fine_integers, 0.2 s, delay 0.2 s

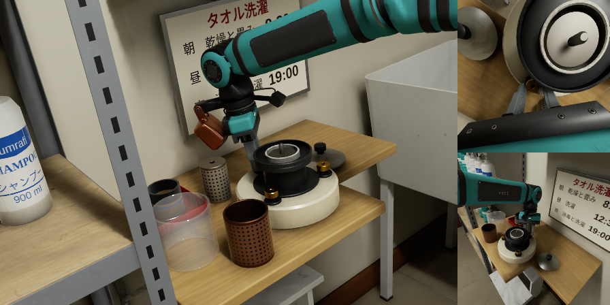R 788 62 74, -10 -9 -99, -66 75 0, 31. Camera 59 667 518, 74 -54 -40, -64 -75 -16
78765,6230,7394,10673,-28156,769,3127

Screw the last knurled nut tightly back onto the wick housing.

78917,5777,7350,-936,-29997,-21,1627
